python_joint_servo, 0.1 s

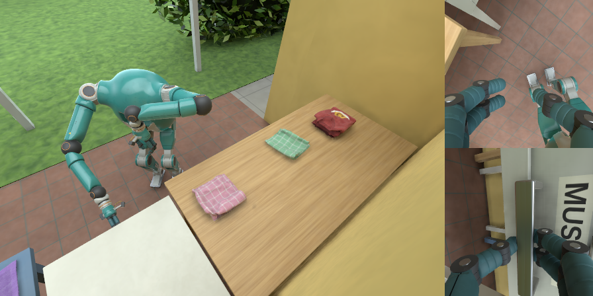R joints 88 32 -72 60 -149 9 -140, 737 41 662, 66 60 -45, 33 30 89, 0, tips 0 -6 143, 12 10 144, -12 8 144. L joints 138 75 -83 126 -66 87 -29, 399 146 929, 0 0 -100, -33 -94 0, 32, tips 0 25 145, 12 -24 146, -12 -24 146. Torso joints 336. Base. Camera 1075 551 1763, -65 -2 -76, -5 100 2
right.servo_j([1.530, 0.555, -1.252, 1.041, -2.604, 0.163, -2.439])
right.gripper.move(0.000)
right.move_thumb(0.000, -0.006, 0.143)
right.move_index(0.012, 0.010, 0.144)
right.move_middle(-0.012, 0.008, 0.144)
left.servo_j([2.414, 1.306, -1.456, 2.201, -1.151, 1.522, -0.512])
left.gripper.move(0.032)
left.move_thumb(0.000, 0.025, 0.145)
left.move_index(0.012, -0.024, 0.146)
left.move_middle(-0.012, -0.024, 0.146)
torso.move(0.336)
base.move(0.000, 0.000, 0.000)

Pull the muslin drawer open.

right.servo_j([1.474, 0.595, -1.183, 1.132, -2.660, 0.194, -2.444])
right.move_thumb(0.000, 0.018, 0.127)
right.move_index(0.012, -0.007, 0.135)
right.move_middle(-0.012, -0.008, 0.135)
left.servo_j([2.417, 1.305, -1.455, 2.206, -1.150, 1.521, -0.505])
